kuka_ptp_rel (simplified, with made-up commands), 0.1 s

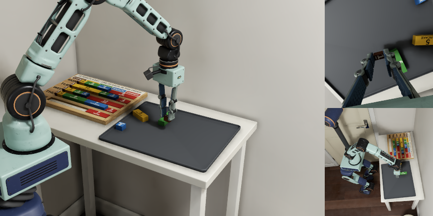R joints 19 32 9 100 -6 48 -9, 521 -99 78, 0 1 -100, -4 100 1, 25. Torso joints 303. Base. Camera -548 -1069 845, 65 60 -46, 69 -73 1

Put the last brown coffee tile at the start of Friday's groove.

PTP_REL {A1 -2.94, A2 -1.51, A3 -0.63, A4 2.10, A5 0.33, A6 -0.66, A7 5.68}
GRIP(14.1)
